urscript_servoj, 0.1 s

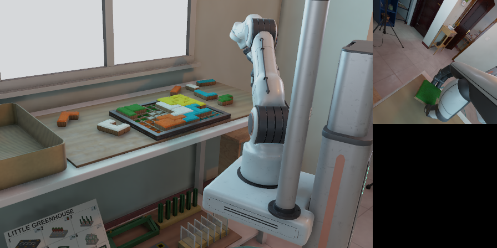R joints 57 42 61 -72 121 83, 295 -588 69, 0 0 -100, -100 0 0, 63, tips 21 23 177, 33 108 178, 9 108 178, -14 57 87, -30 57 78. Torso joints 360. Base. Camera -276 1069 570, 47 -80 -37, -85 -52 4
servoj([0.9935, 0.7338, 1.0686, -1.2616, 2.1153, 1.4507])
rq_move(137)
set_thumb([0.021, 0.023, 0.177])
set_index([0.033, 0.108, 0.178])
set_middle([0.009, 0.108, 0.178])
set_ring([-0.014, 0.057, 0.087])
set_little([-0.030, 0.057, 0.078])
set_torso([0.360])
set_base([0.000, 0.000, 0.0000])

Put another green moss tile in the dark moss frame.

servoj([0.9938, 0.7263, 1.0249, -1.3088, 2.1880, 1.3792])
rq_move(164)
set_thumb([0.022, 0.044, 0.174])
set_index([0.032, 0.096, 0.176])
set_middle([0.009, 0.097, 0.176])
set_ring([-0.014, 0.058, 0.084])
set_little([-0.029, 0.058, 0.077])
